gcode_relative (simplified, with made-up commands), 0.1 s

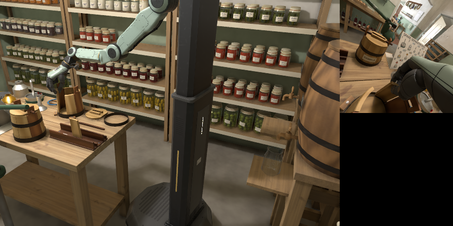R 753 199 171, 4 8 -100, 46 88 9, 3, tips 19 45 148, 31 66 150, 8 68 149, -13 52 67. Base. Camera -713 1124 837, 49 -75 -45, -83 -56 3

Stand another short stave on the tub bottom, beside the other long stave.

G91 G1 X1.3 Y0.4 Z-2.7 A0.3 B-0.2 C-1.2 S0.0
